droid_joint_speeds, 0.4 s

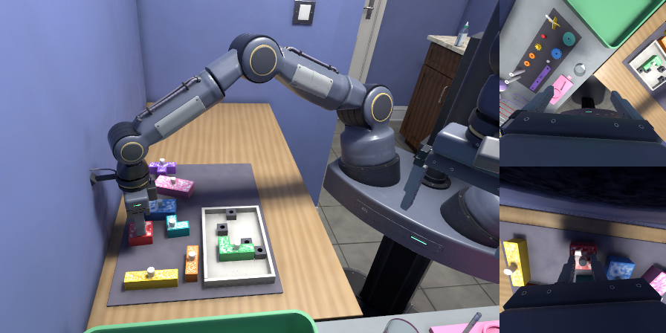R joints 18 59 -10 52 -11 62 7, 601 -428 48, 0 0 -100, -42 -91 0, 28. L joints -25 19 0 89 -18 81 29, 430 116 334, 0 0 -100, 0 -100 0, 110. Torso joints 537. Base. Camera 871 143 627, -62 -55 -56, -70 71 7

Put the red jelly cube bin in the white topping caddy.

[0.00, 0.00, 0.00, 0.00, 0.00, 0.00, 0.00, 1.00, 0.00, 0.00, 0.00, 0.00, 0.00, 0.00, 0.00, 0.00, 0.000, 0.000, 0.000, 0.000]
